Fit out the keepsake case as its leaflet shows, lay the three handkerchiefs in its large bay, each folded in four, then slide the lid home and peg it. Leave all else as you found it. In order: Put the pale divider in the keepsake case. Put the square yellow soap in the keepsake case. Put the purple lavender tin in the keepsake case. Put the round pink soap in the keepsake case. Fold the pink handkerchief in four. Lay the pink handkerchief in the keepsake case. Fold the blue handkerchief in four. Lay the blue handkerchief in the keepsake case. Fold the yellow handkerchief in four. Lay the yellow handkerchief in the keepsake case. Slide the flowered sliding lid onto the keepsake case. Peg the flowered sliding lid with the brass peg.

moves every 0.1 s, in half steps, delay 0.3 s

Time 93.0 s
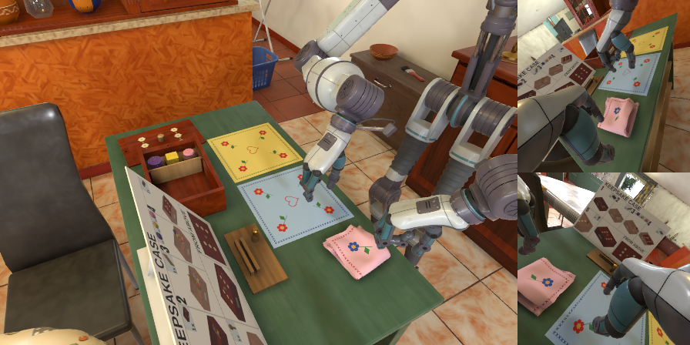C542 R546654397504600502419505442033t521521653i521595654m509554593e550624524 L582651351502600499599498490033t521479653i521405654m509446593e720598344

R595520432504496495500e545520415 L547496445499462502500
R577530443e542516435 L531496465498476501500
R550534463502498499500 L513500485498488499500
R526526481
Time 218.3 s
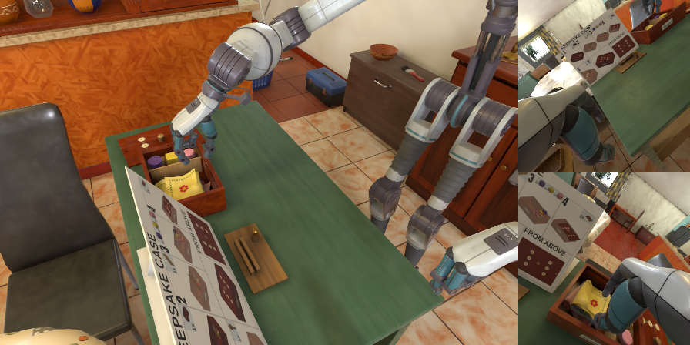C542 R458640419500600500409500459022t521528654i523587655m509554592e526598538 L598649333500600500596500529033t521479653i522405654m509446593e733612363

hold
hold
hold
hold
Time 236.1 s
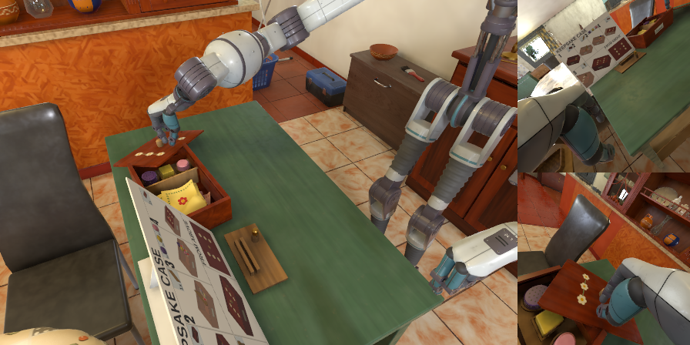C542 R431651453496600500415497552000t522545653i524572655m508554593e524596534 L598649333500600500596500529033t521479653i522405654m509446593e733612363

hold
hold
hold
hold
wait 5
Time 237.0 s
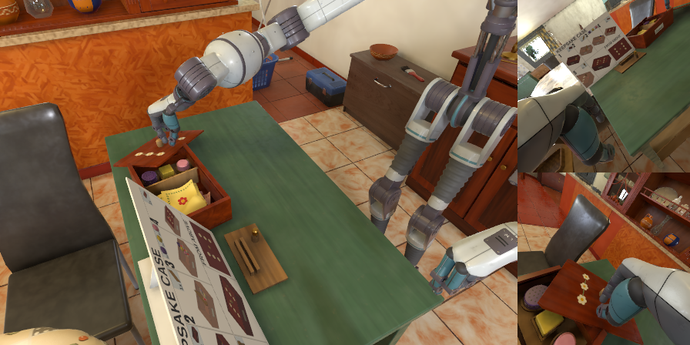C542 R431651453496600500415497552000t522545653i524572655m508554593e524596534 L598649333500600500596500529033t521479653i522405654m509446593e733612363

hold
hold
hold
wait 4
R497490503495500496500t500497500i500502500
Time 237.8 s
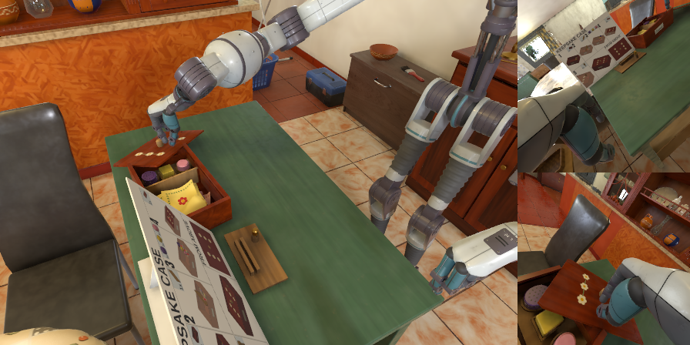C542 R431651453496600500415497552000t522545653i524572655m508554593e524596534 L598649333500600500596500529033t521479653i522405654m509446593e733612363

R489480509490498493500t500494501i500506500
R474476524483496487500t500491500i499509500
R463482535476496481500t500490500i499511500
R452494544473496480500t500489500i498510500
R449504546475496480500i499507500
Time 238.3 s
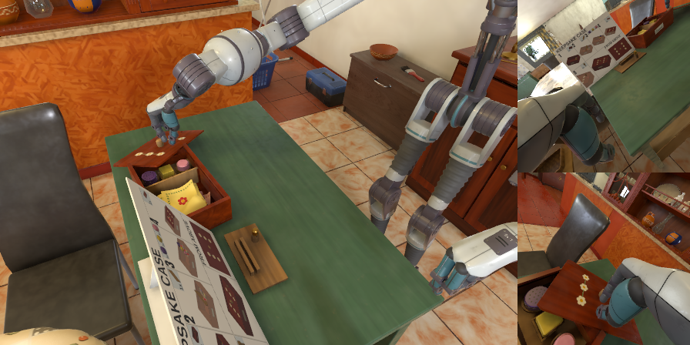C542 R430649453498600497414500552001t522542653i524574655m508554593e524595535 L598649333500600500596500529033t521479653i522405654m509446593e733612363

R457508540479498486500t500496500
R471506527486498492500
R488502513493500496500
R496500505
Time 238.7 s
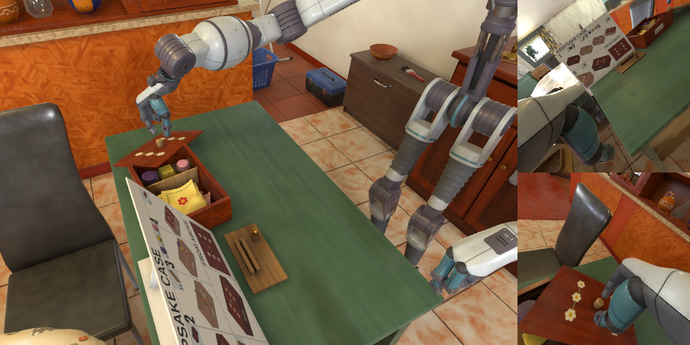C542 R421648461514597479414523547021t521529653i523586655m508554593e523592539 L598649333500600500596500529033t521479653i522405654m509446593e733612363

hold
hold
hold
hold
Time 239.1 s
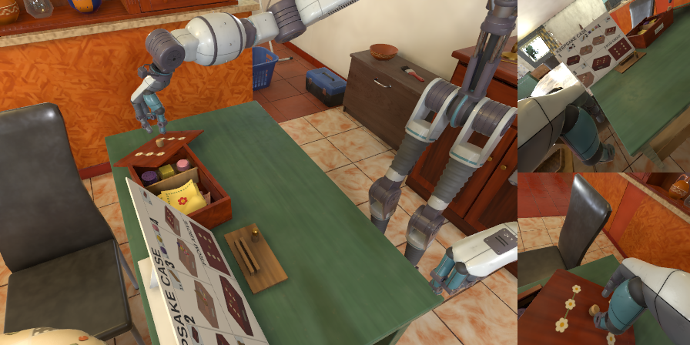C542 R419648464517595474415527545021t521529653i523587655m508554593e522592540 L598649333500600500596500529033t521479653i522405654m509446593e733612363

R501508498t500504500i500496500
R504518495t500508500i501492500
R507534492t500511500i501489500
R508542488t500511500i501489500
R505538489t500509500i501494500
